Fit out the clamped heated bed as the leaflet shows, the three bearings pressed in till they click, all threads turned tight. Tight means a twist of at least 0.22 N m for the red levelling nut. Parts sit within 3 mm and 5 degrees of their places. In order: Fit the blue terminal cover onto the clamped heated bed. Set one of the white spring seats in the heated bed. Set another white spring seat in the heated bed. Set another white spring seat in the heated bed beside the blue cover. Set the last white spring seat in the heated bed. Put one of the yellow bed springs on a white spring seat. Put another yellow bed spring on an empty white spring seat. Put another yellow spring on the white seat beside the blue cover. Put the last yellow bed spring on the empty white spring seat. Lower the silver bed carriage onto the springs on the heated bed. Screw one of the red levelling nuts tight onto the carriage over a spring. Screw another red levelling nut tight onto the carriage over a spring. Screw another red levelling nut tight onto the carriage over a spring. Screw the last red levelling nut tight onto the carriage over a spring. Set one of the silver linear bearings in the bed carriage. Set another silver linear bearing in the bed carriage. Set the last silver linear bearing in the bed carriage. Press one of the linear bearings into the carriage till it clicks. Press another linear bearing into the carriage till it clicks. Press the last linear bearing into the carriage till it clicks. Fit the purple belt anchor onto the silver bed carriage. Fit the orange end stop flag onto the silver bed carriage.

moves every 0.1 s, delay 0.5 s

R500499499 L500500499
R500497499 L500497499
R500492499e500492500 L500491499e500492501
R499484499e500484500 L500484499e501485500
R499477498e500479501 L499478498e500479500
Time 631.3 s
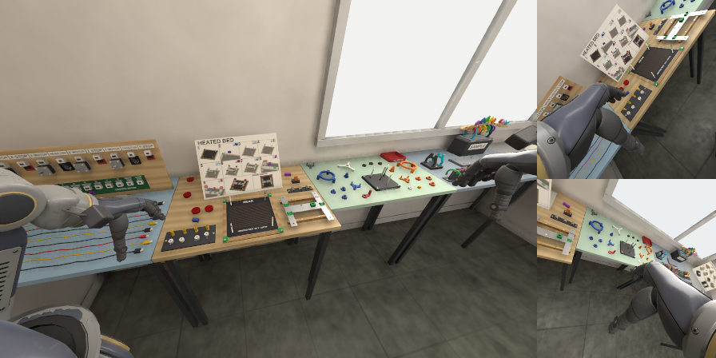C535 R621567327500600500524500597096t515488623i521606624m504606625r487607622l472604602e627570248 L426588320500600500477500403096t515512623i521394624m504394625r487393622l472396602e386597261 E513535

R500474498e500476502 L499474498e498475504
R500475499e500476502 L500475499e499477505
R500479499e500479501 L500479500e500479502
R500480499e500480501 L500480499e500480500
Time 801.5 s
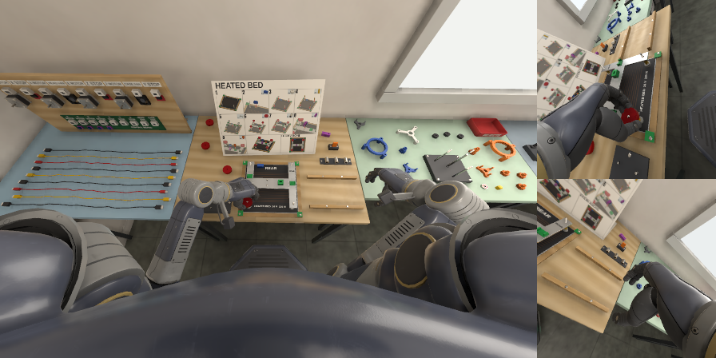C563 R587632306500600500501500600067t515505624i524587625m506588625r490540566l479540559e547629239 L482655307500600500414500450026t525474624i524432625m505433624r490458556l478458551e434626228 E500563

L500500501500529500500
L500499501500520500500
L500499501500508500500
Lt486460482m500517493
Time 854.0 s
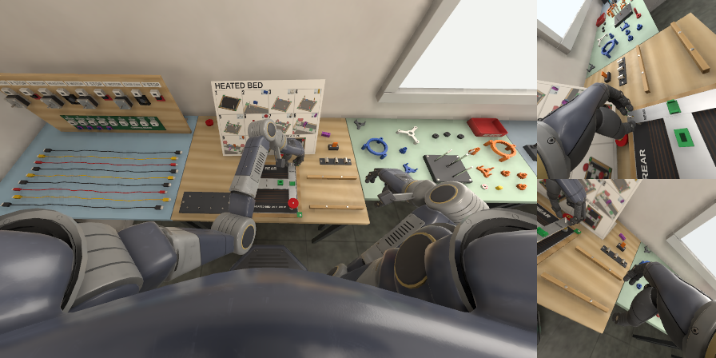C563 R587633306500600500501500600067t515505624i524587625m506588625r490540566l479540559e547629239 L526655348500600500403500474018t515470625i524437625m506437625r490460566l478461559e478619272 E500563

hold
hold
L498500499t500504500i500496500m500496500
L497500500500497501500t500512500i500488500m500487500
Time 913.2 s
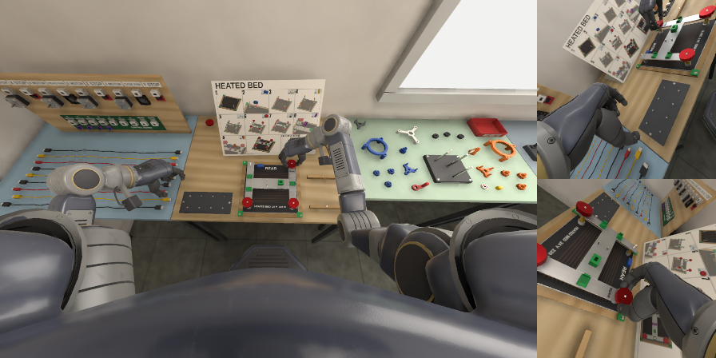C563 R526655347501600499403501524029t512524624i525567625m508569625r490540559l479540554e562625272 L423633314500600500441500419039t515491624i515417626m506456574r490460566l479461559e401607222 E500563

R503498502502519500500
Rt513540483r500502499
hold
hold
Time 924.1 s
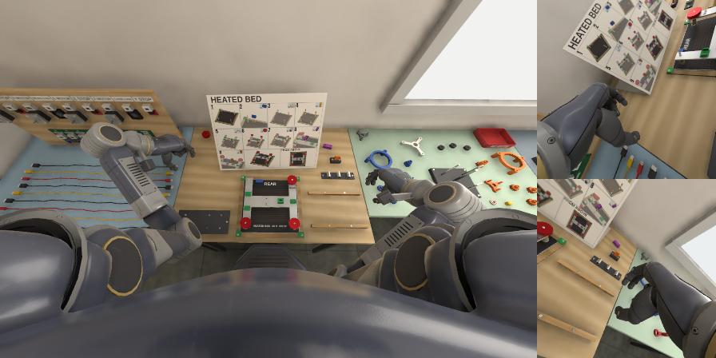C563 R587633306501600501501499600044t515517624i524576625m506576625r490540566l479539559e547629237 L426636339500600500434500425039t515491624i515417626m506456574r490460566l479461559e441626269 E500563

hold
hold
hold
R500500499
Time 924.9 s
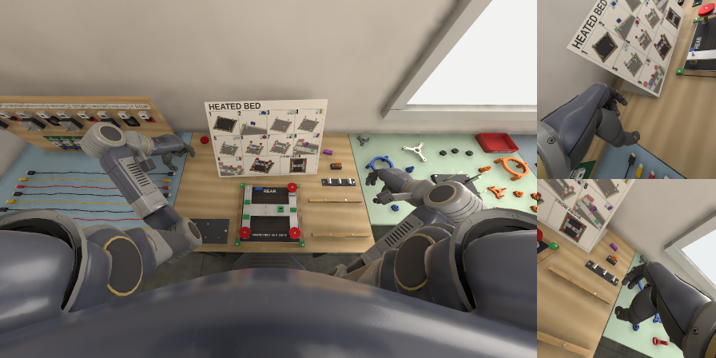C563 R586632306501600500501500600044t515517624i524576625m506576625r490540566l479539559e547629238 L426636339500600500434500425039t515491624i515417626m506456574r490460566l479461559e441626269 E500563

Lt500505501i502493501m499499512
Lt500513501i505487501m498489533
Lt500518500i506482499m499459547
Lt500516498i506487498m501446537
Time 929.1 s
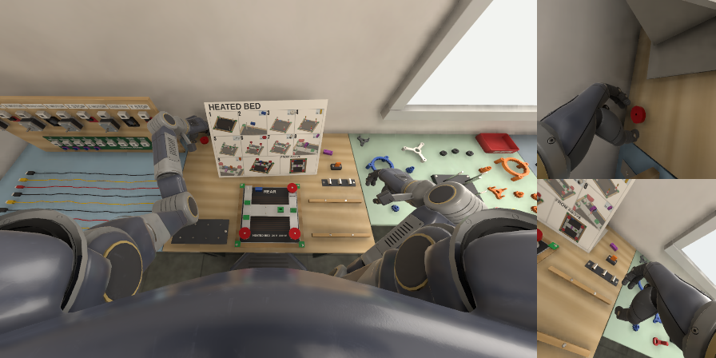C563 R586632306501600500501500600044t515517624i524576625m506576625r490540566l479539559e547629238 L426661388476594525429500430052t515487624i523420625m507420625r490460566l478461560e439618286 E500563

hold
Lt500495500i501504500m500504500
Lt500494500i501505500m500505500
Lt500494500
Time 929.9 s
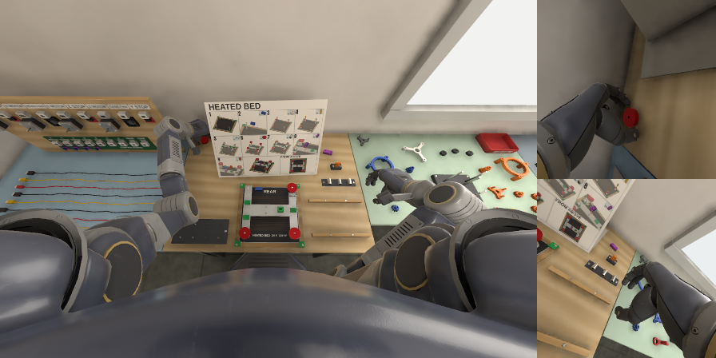C563 R586633306501600500501499600044t515517624i524576625m506576625r490540566l479539559e547629238 L427667389476594525429501430049t515485624i523421625m507422625r490460566l478461560e439618287 E500563

Lt500496500i500505500m500505500
Lt500501500i500505500m500499500
Li500506500m500499500
Li500506500
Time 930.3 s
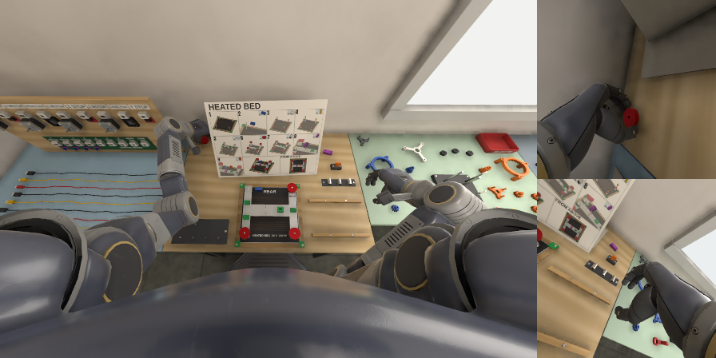C563 R586633306501600501501499600044t515517624i524576625m506576625r490540566l479539559e547629238 L427666389476594525429501430039t515480624i523424625m506428625r490460566l478461560e439618287 E500563

Li500506500
Li500507500
Li501505499
Lt500493499i500504498m500503499r500500499l501500499
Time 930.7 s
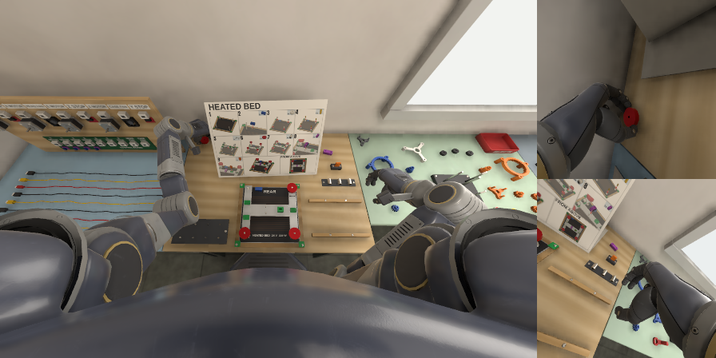C563 R586633306501600501501499600044t515517624i524576625m506576625r490540566l479539559e547629238 L427666389476594525429501430036t515479625i523427626m507428625r490460566l478461560e439618287 E500563

Lt501487498i500506498m500505499r500500497l501500497
Lt501483496i499508498m500507498
Lt501485497r500500497l501500497
Li499510498r500500497l501499497
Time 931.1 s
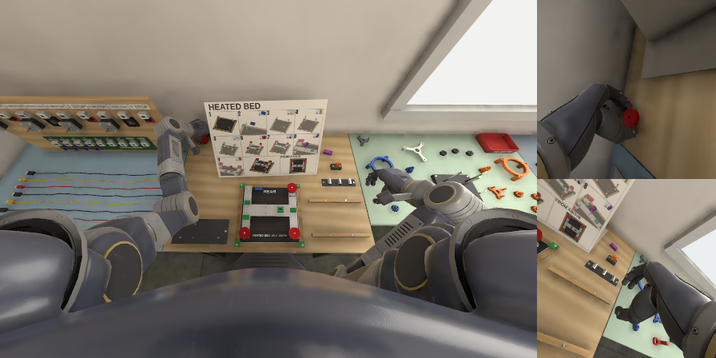C563 R586633306501600501501499600044t515517624i524576625m506576625r490540566l479539559e547629238 L427666389477594525429501430036t515480625i523431626m507428625r490460566l478461560e439618287 E500563

Lm499506498r500500497
Lt502486497r500500497l500500498
L499501498r500500497l500500498
L499497498
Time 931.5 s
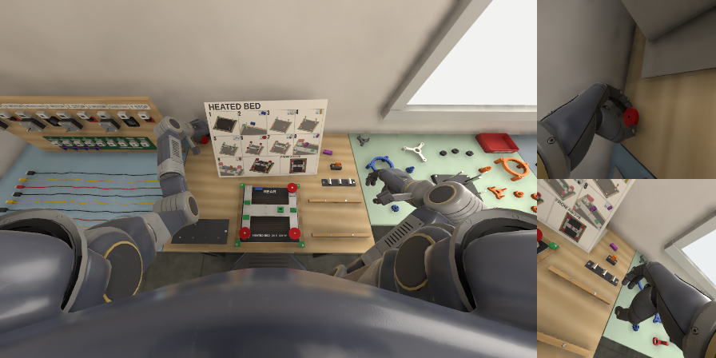C563 R586633306501600501501499600044t515517624i524576625m506576625r490540566l479539559e547629238 L427666389476594525429501430032t515477624i524431625m507430625r490460564l479461557e439618287 E500563

L499492496500501500500
L500484486500504500500t502489498m501502500r500499498l500499499
L500479474500506500500t502491498i498509498m501499500
L500482461500508500500t502490498m501500500l500499499
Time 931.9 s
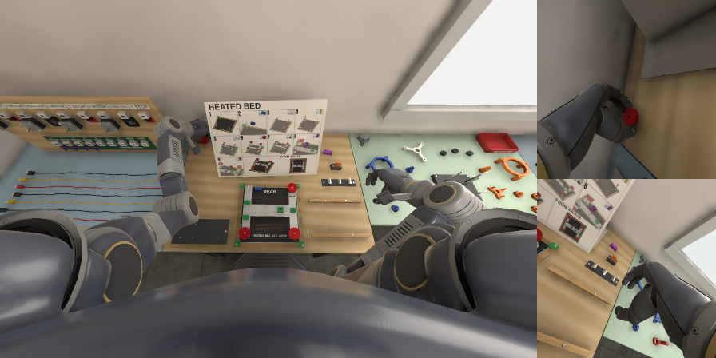C563 R586633306501600501501499600044t515517624i524576625m506576625r490540566l479539559e547629238 L427666389476594525429501430031t515477624i524431626m506431625r490460560l479461554e439618287 E500563

L500488451500509500500t502489498i498510498r500499499l500499499
L499492447500509500500t503487497i498511497m500502500
L499493447500509500500i498512497r499499499
L500493447499509500500r499499499
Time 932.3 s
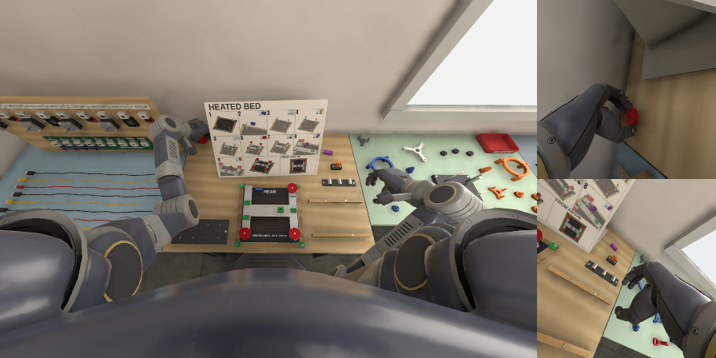C563 R586632306501600500501500600044t515517624i524576625m506576625r490540566l479539559e547629237 L427662385477594526426500433030t515477624i524431626m506433624r490460558l479460552e439619285 E500563

L501493447499509500500r499498499
L504493448500510500500
L510493450500510499500
L520492454499511499500
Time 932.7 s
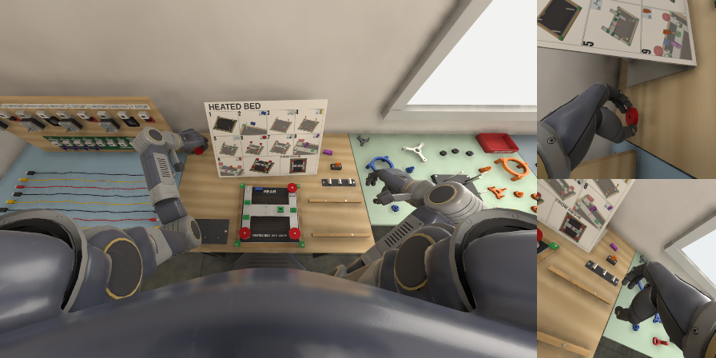C563 R586632306501600500501500600044t515517624i524576625m506576625r490540566l479539559e547629238 L427657364481594529418501443030t515477624i524430626m506433624r490459557l478459551e441626271 E500563

L530491460499511500500
L540491471499511500500
L546491480500510500500
L549492487500510500500t501489498i498511498m500501500
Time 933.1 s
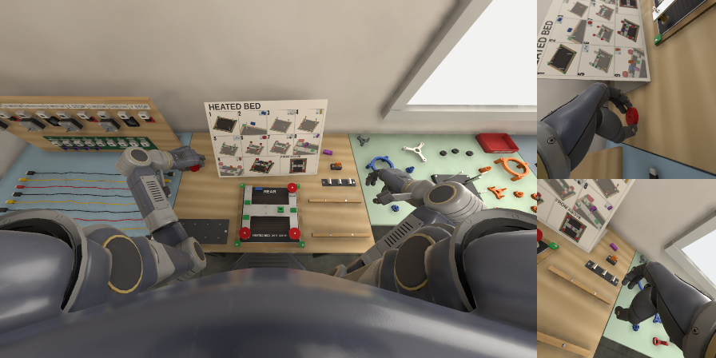C563 R586632306501600500501500600044t515517624i524576625m506576625r490540566l479539559e547629238 L428654342485594532410501456030t516477624i524430626m506433624r489457556l478458551e445629257 E500563

L550493491500509499500t501491498i499510497m500499500
L550492493500509499500
L550493493500509499500
L548494494500509499500i498509498
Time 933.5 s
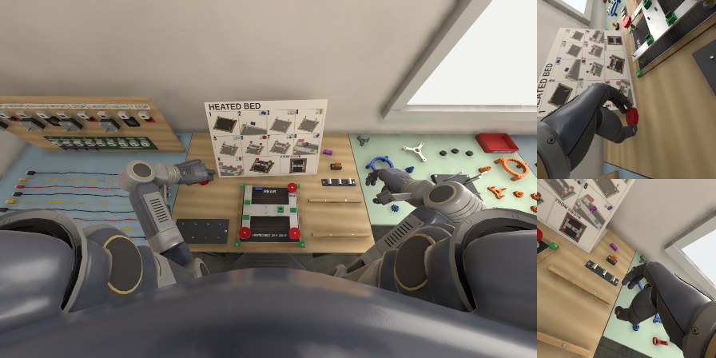C563 R586632306501600500501500600044t515517624i524576625m506576625r490540566l479539559e547629238 L442650327490594533404501471030t516477624i524430626m506433624r489457556l478458551e450630244 E500563

L544496493500508500500
L530501495500505500500
L514506497
L505508498
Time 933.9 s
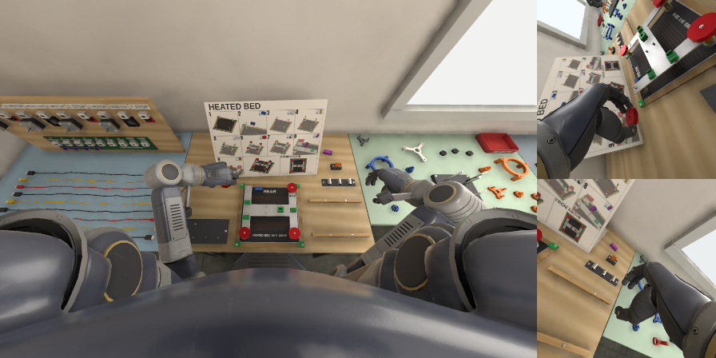C563 R586633306501600500501500600044t515517624i524576625m506576625r490540566l479539559e547629238 L465647323495594534401501485030t515477624i524431625m506433624r489457556l478458551e451629237 E500563

L501507499501500499500
L499504499
hold
hold
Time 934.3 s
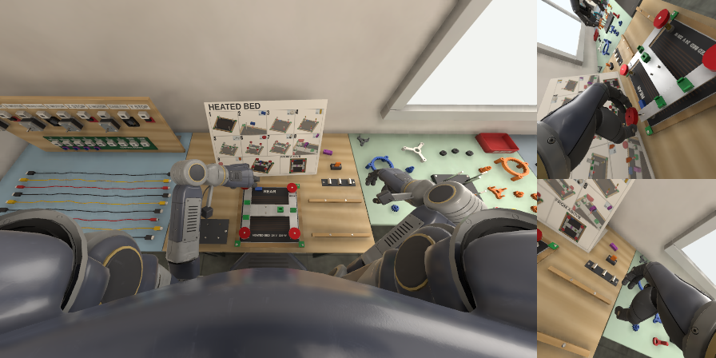C563 R586633306501600500501500600044t515517624i524576625m506576625r490540566l479539559e547629238 L481647321498594534400500494030t515477624i524430626m506432624r489457556l478458551e448629237 E500563

hold
hold
hold
L500500499503500499500
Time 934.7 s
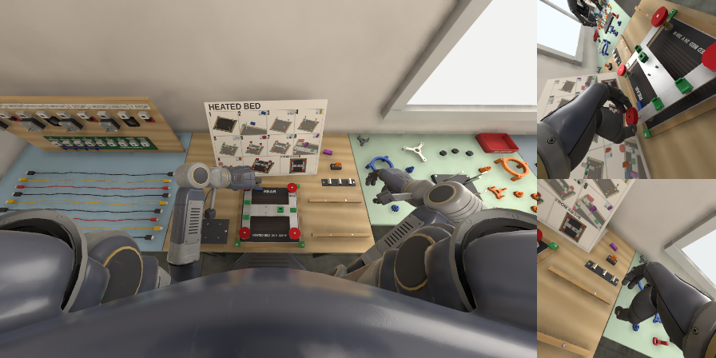C563 R586633306501600500501500600044t515517624i524576625m506576625r490540566l479539559e547629238 L482649321499594535400501494030t515477624i524430626m506432624r489457556l478458551e449629235 E500563

L500501499507500497500
L499500498508500497500
L499500498508500497500
L499500499508500497500
L499501499507500497500
hold
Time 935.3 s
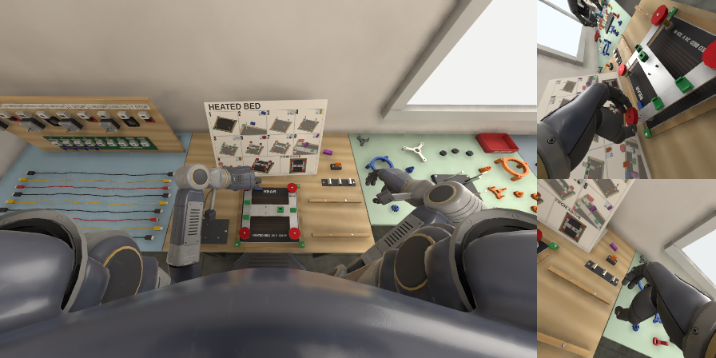C563 R586633306501600500501500600044t515517624i524576625m506576625r490540566l479539559e547629238 L482649321500593538400503494030t515477624i524430626m506432624r489457556l478458551e449629234 E500563

L500500499502500500500
hold
hold
hold
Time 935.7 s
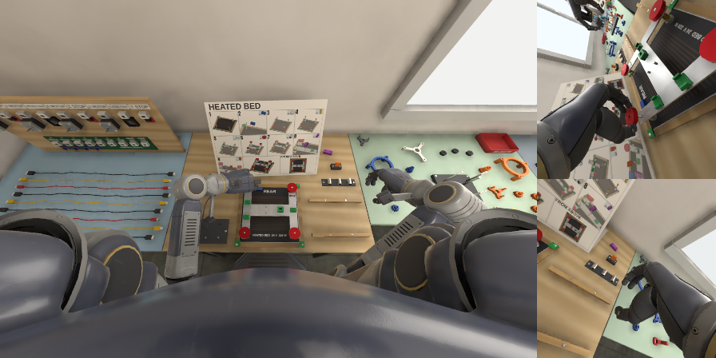C563 R586633306501600500501500600044t515517624i524576625m506576625r490540566l479539559e547629238 L482649321505587549400508495030t515477624i524430626m506432624r489457556l478458551e450627226 E500563

L499500499
L499502499
L499503499
L500503499
L500503499
L500503499
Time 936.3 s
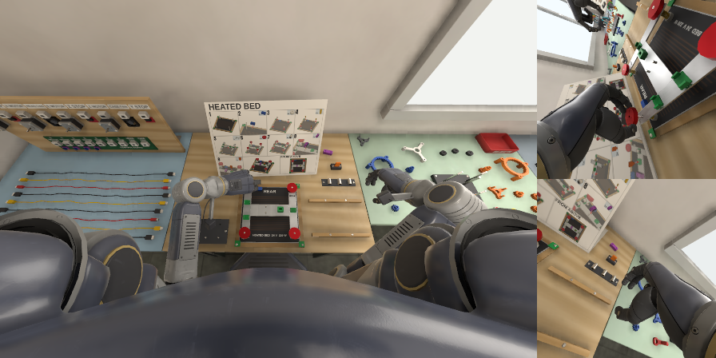C563 R586633306501600500501500600044t515517624i524576625m506576625r490540566l479539559e547629238 L482650321505586551401509495030t515477624i524430626m506432624r489457556l478458551e451626224 E500563

hold
hold
hold
hold
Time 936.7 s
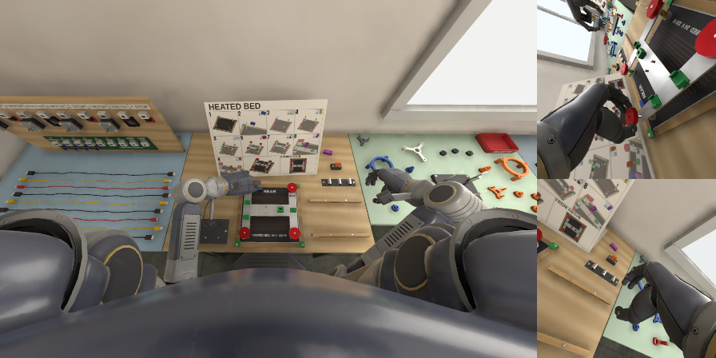C563 R586633306501600500501500600044t515517624i524576625m506576625r490540566l479539559e547629238 L482651321505586551401509495030t515477624i524430626m506432624r489457556l478458551e451626224 E500563

hold
L499501499
L499503499
L500504499
L500504499
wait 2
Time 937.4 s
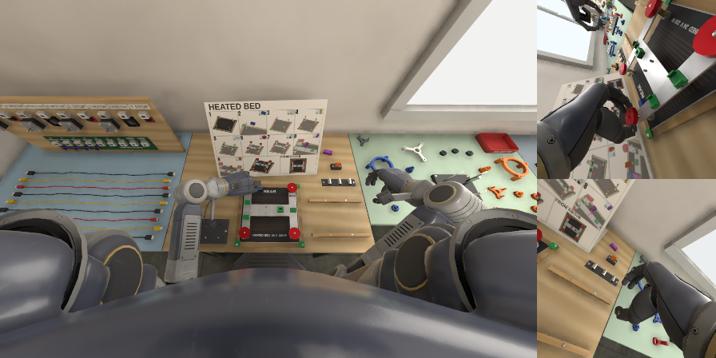C563 R586633306501600500501500600044t515517624i524576625m506576625r490540566l479539559e547629238 L482652321505586551401509495030t515477624i524430626m506432624r489457556l478458551e451626223 E500563

hold
hold
hold
hold
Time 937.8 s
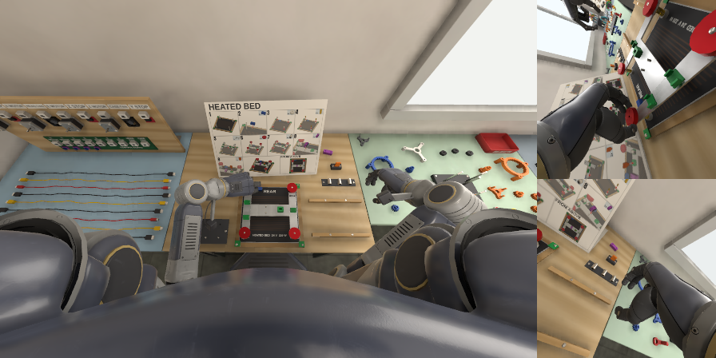C563 R586633306501600500501500600044t515517624i524576625m506576625r490540566l479539559e547629238 L482654321505586551401509495030t515477624i524430626m506432624r489457556l478458551e451626223 E500563

hold
L499500500t503491499i498510498m501500501
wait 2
Lt502489497i499511497
Lt502488497i499512497m500501500
Lt502490498i499509498
L499501499t501497500i499503500
Lt500501500i499499500m500499500
Lt500502500i499498500m500497500
Lt500504500i500497499m500496500
Lt500505500i500496499m500495500
Li500495500m500493501r500502504l500501502
Lt500502500i500497500m500494501r500501503l501502505
Li500499500m500497501r500502507l500501504
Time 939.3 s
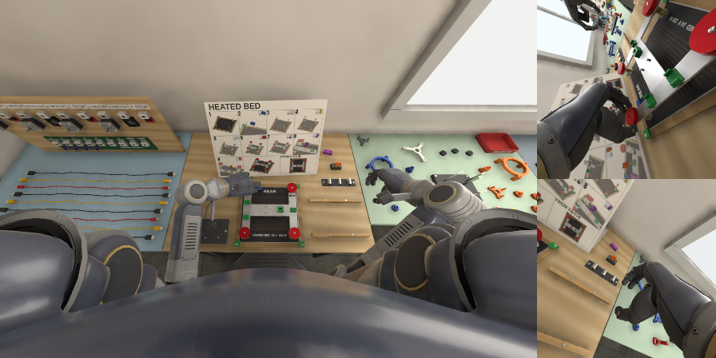C563 R586633306501600501501499600044t515517624i524576625m506576625r490540566l479539559e547629238 L481654321505586551401509495032t516478624i523428626m506432624r489457556l478458551e451626223 E500563

Lr500500504
L500499500499500500500i500501500m500501500r500500504l500500502
L501499500494500500500r500500502
L502499501489501501500r500500502l501500502
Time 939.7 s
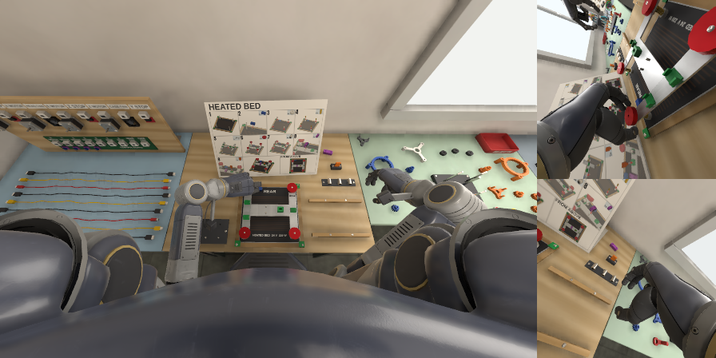C563 R586633306501600500501500600044t515517624i524576625m506576625r490540566l479539559e547629238 L481654321505586551401509495043t515482624i523423626m506425625r490458558l478459552e451626223 E500563

L502500502486501502500r500500502
L501500502486501501500l501500502
L501499502486501501500r500501501
L502499501486500502500
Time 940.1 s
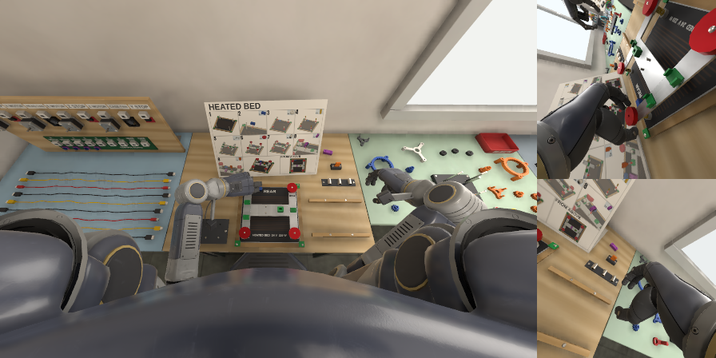C563 R586633306501600501501499600044t515517624i524576625m506576625r490540566l479539559e547629238 L482654321505587549401509495044t515483624i523424625m506424625r490459563l478460556e451626223 E500563

L502499501486500502500l500501501
L502500502486501501500
L502500502487501501500
L503500503488501501500t499499500
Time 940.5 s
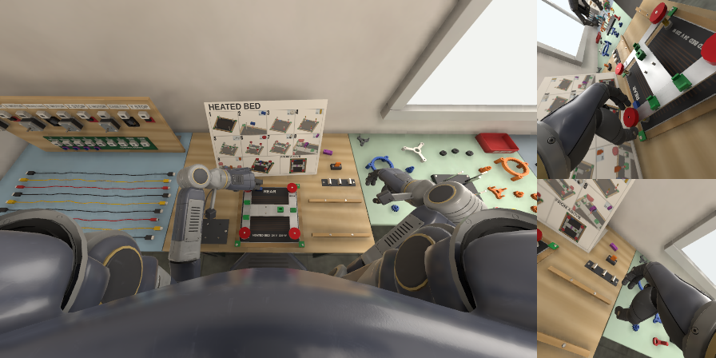C563 R586633306501600500501500600044t515517624i524576625m506576625r490540566l479539559e547629238 L482654322504595531400506495044t515483624i523424625m506424625r490459565l479460559e449629235 E500563

L506500509492500501500
L510499515497500500500
L517499512t499495500
L522500504t500493500
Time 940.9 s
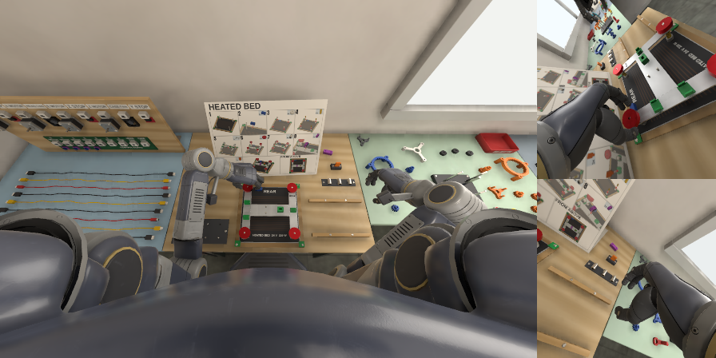C563 R586633306501600501501499600044t515517624i524576625m506576625r490540566l479539559e547629238 L483654322501600509400502495044t516483624i523424625m506424625r490460566l478461560e447630248 E500563

L521500491t502492500
L515499481t504492500
L504500475t508493500
L493501475t510499500
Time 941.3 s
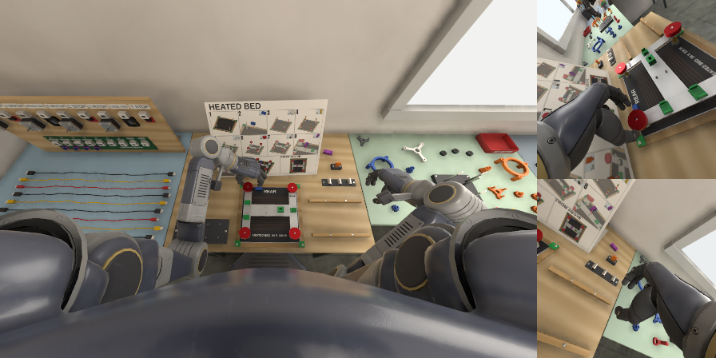C563 R586632306501600501501499600044t515517624i524576625m506576625r490540566l479539559e547629238 L486654326500600499400500495048t514487625i523424625m506424625r490460566l478461560e447629258 E500563

L482501483t510506501
L475502495t506510501
L477502508t502513502
L482501516t497513501
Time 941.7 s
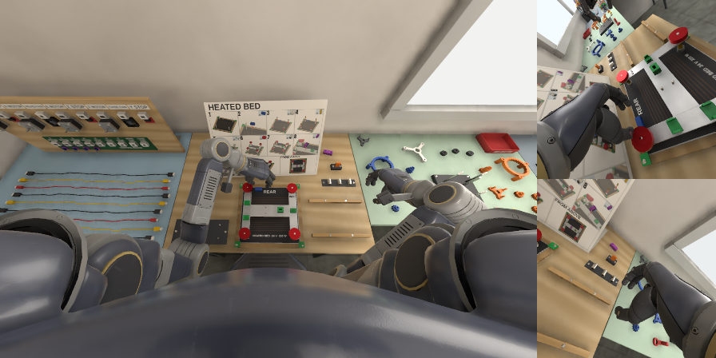C563 R586633306501600500501500600044t515517624i524576625m506576625r490540566l479539559e547629237 L493654322500600500400500496037t508476623i523424625m506424625r490460566l478461560e447629257 E500563

L490500513t494510501
Lt492505500
Lt493501500
Lt497497500
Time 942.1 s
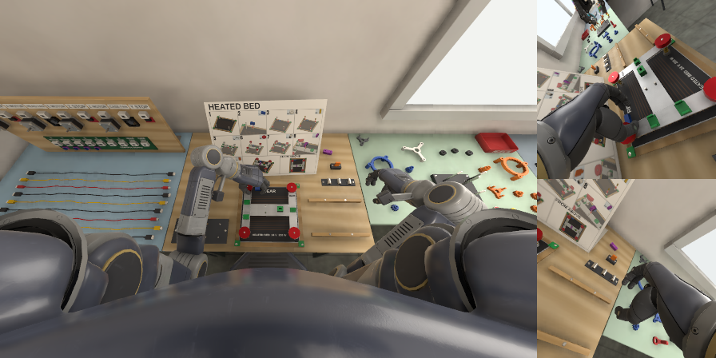C563 R586633306500600501501499600044t515517624i524576625m506576625r490540566l479539559e547629239 L487654318500600499400500495036t523475623i523424625m506424625r490460566l478461560e447630252 E500563

Lt499496500
Lt500496500
L502500505t500496500
L507500513
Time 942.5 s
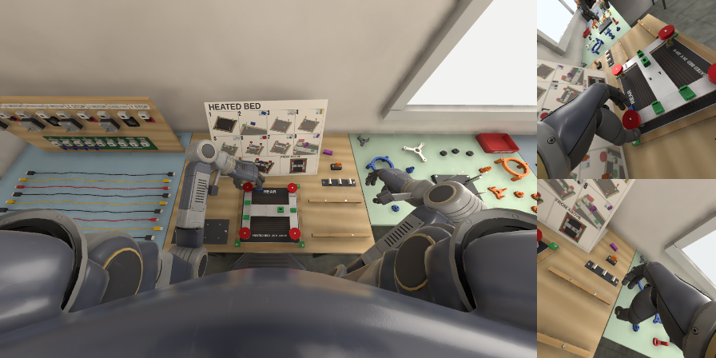C563 R586633306501600500501500600044t515517624i524576625m506576625r490540566l479539559e547629238 L484654322500600499400500495048t517487625i523424625m506424625r490460566l478461560e447630254 E500563

L513500514t500495500
L520500508
L523499497t500492499
L520499486t503491499
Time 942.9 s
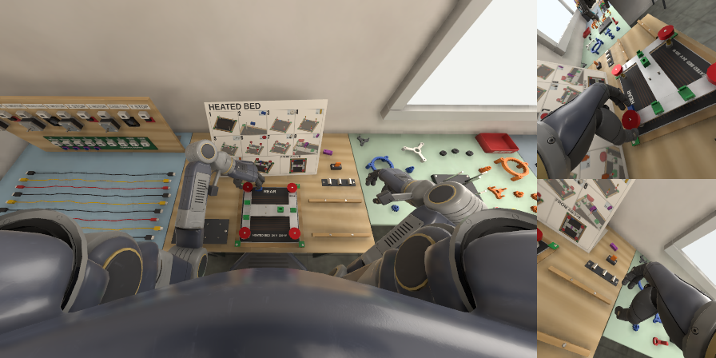C563 R586632306501600501501499600044t515517624i524576625m506576625r490540566l479539559e547629238 L484654322500600500400500495046t515485625i523424625m506424625r490460566l478461560e447630254 E500563

L511499478t506492499
L499500474t509496500
L487501478t509503501
L477502489t507508502
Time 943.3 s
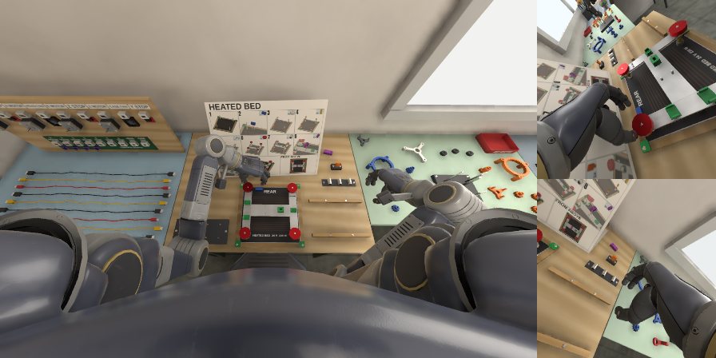C563 R586633306501600500501500600044t515517624i524576625m506576625r490540566l479539559e547629238 L490655327500600500400500495048t511487625i523424625m506424625r490460566l478461560e447629259 E500563

L475502502t504511502
L480501514t499512502
L489500520t495511501
L501500523t493507501
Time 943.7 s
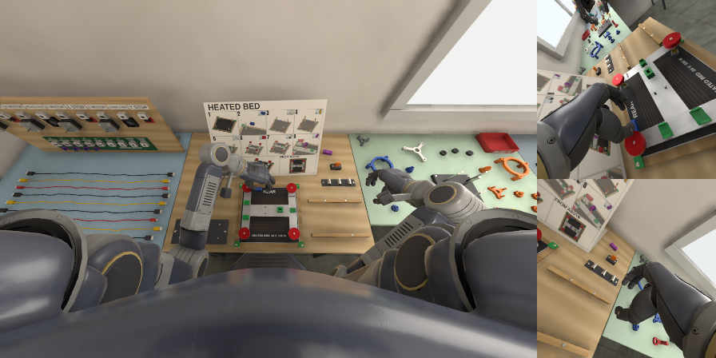C563 R586633306500600501501499600044t515517624i524576625m506576625r490540566l479539559e546629238 L492654319500600500400500496032t514472622i523424625m506424625r490460566l478461560e446630254 E500563

L512500518t491502500
L520499509t492497500
L522499497t494493500
L519499486t498490500
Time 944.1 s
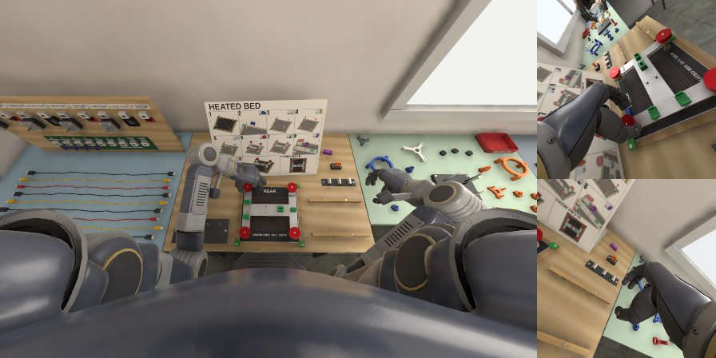C563 R586632306501600501501499600044t515517624i524576625m506576625r490540566l479539559e547629239 L485655321500600499400500495044t524483624i523424625m506424625r490460566l478461560e447630253 E500563

L510499478t503489500
L500500474t509490500
L488501477t514496501
L478501486t514506502
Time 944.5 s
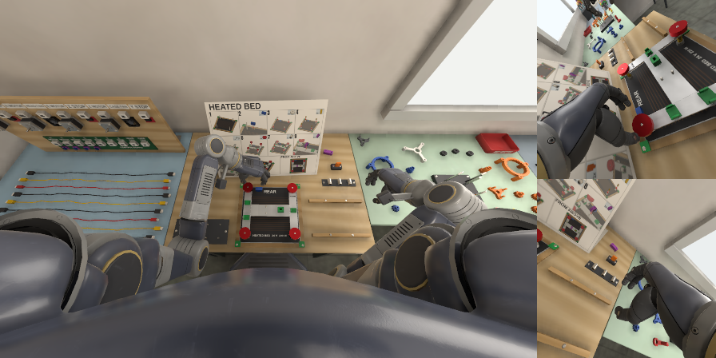C563 R586633306501600500501500600044t515517624i524576625m506576625r490540566l479539559e547629238 L489655327500600499400500495053t514492625i523424625m506424625r490460566l478461560e447629260 E500563

L475502499t510513502
L478502513t504517502
L485501517t498516502
L493500511t494512501
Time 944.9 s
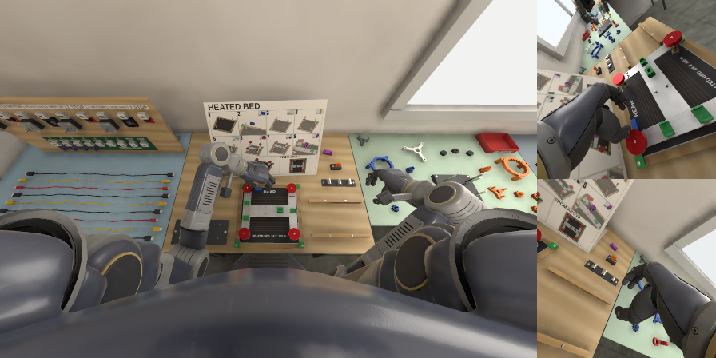C563 R586633306500600500501500600044t515517624i524576625m506576625r490540566l479539559e547629237 L493654320500600500400500496034t504473622i523424625m506424625r490460566l478461560e447630254 E500563

Lt493506501
Lt494499500
Lt496495500
Lt497494500
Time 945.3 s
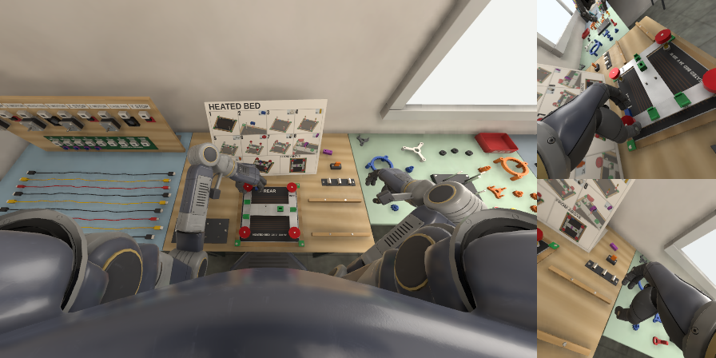C563 R586632306501600501501499600044t515517624i524576625m506576625r490540566l479539559e547629239 L485655321500600500400500495042t525481624i523424625m506424625r490460566l478461560e447630253 E500563

L500500501t499496500
L504500509t499496500
L510500515
L517499512t499495499
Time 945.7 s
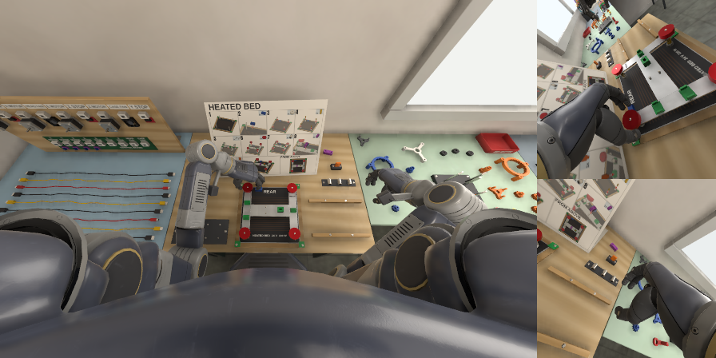C563 R586633306501600500501500600044t515517624i524576625m506576625r490540566l479539559e547629238 L484655322500600500400500495048t517487625i523424625m506424625r490460566l478461560e447630254 E500563

L522499503t499493499
L521499491t501492499
L516499481t504492499
L505500475t508494500
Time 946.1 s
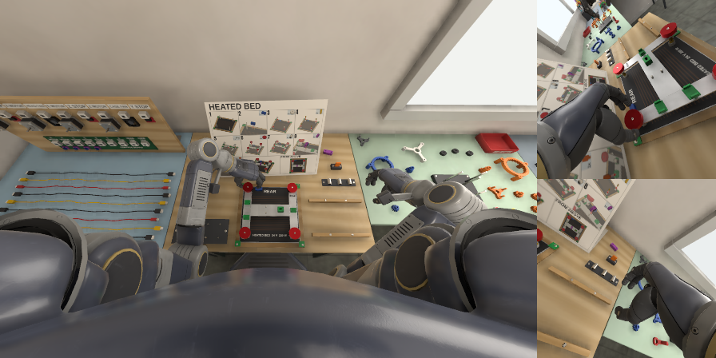C563 R586632306501600501501499600044t515517624i524576625m506576625r490540566l479539559e547629238 L485655325500600500400500495047t516486625i523424625m506424625r490460566l478461560e447629256 E500563

L493501475t511499501
L482501484t510506502
L476502495t506510502
L477502508t501512502
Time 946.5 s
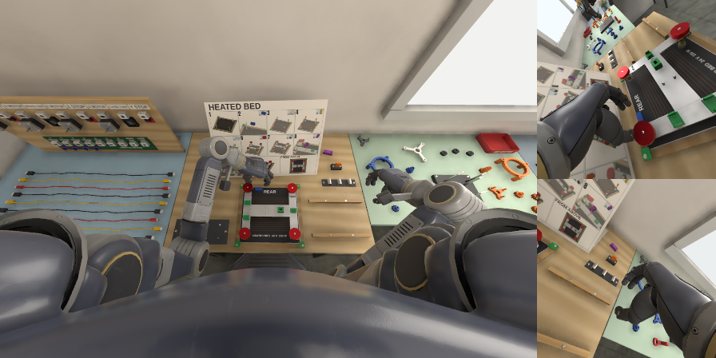C563 R586633306501600500501500600044t515517624i524576625m506576625r490540566l479539559e547629237 L492655325500600500400500495042t507482623i523424625m506424625r490460566l478461560e447629258 E500563

L483501518t496513501
L495500522t493510501
L507500521t492505500
L517499513t491499500
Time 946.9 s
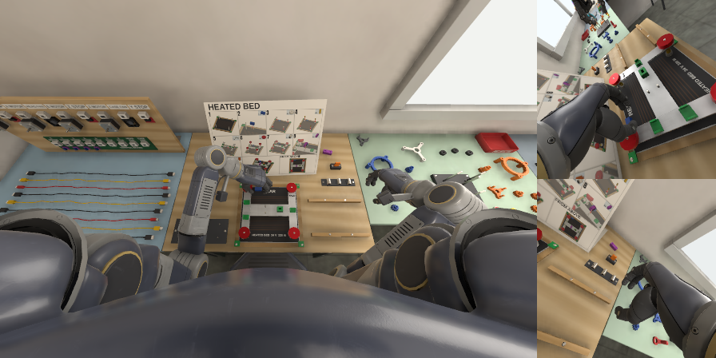C563 R586633306500600501501499600044t515517624i524576625m506576625r490540566l479539559e547629239 L489655318500600500400500496033t521472623i523424625m506424625r490460566l478461560e447630252 E500563

L522499503t493495500
L520499491t496491500
L515499482t501489500
L505499476t507489500
